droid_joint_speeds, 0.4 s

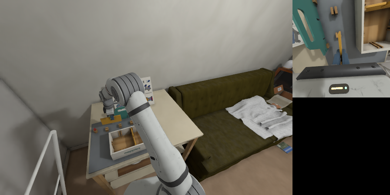R joints -29 42 87 0 50 -66, 594 293 149, 0 0 -100, -100 -9 0, 5. Torso joints 499. Base. Camera 9 135 782, 77 -14 -62, -18 -98 0

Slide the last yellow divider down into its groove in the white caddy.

[-0.04, -0.37, 0.49, 0.01, -0.13, 1.16, 1.00, 0.000, 0.000, 0.000, 0.000]
